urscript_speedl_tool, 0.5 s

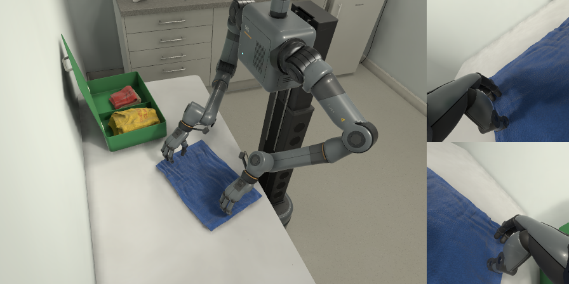R -109 1069 984, 0 100 -1, -78 -1 -63, 45, tips 16 16 123, 26 77 125, 6 78 125, -15 78 121. L 123 1073 747, -1 100 0, 78 0 63, 45, tips 16 -16 123, 26 -77 125, 6 -78 125, -15 -78 121. Base. Camera 1106, 4 70 71, 100 -5 0

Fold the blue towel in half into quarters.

speedl(in_tool([0.012, -0.047, 0.026, 0.00, 0.00, 0.00]), a=5) # right
rq_move(132) # right
set_thumb([0.000, -0.002, 0.000]) # right
set_index([0.000, 0.000, 0.000]) # right
set_middle([0.000, 0.000, 0.000]) # right
set_ring([0.000, 0.000, 0.000]) # right
speedl(in_tool([0.001, 0.001, 0.024, 0.02, -0.01, 0.00]), a=5) # left
rq_move(131) # left
set_thumb([0.000, 0.000, 0.000]) # left
set_index([0.000, 0.000, 0.000]) # left
set_middle([0.000, -0.003, 0.000]) # left
set_ring([0.000, 0.000, 0.000]) # left
set_base([0.000, 0.000, 0.000])
